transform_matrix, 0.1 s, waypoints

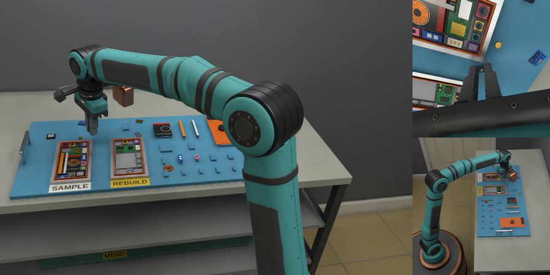R 625 482 61, 7 6 -100, 82 56 9, 12. Camera -384 334 710, 82 -17 -55, -15 -99 8
matrix: -0.566 0.822 0.072 0.625 0.825 0.563 0.057 0.482 0.006 0.091 -0.996 0.061; gripper: 0.012

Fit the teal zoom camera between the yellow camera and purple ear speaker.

matrix: -0.110 0.985 0.132 0.612 0.994 0.109 0.016 0.375 0.001 0.133 -0.991 0.048; gripper: 0.010
